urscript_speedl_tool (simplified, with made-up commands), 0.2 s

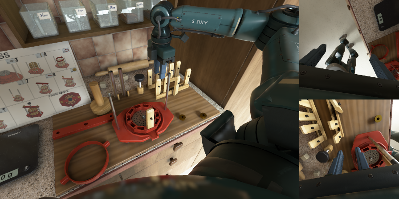R 39 317 473, 1 100 3, 48 2 -88, 30. L -377 167 -54, 0 100 0, 21 0 98, 110. Base. Head -38 45. Camera 1411, 0 70 71, 100 0 0

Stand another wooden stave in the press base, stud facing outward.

right: speedl(in_tool([0.216, -0.053, 0.030, 0.00, -0.04, 0.01]), a=5)
right: rq_move(185)
left: speedl(in_tool([0.000, 0.000, 0.000, 0.00, 0.00, 0.00]), a=5)
left: rq_move(0)
set_base([0.000, 0.000, 0.00])
set_head([0.00, 0.00])
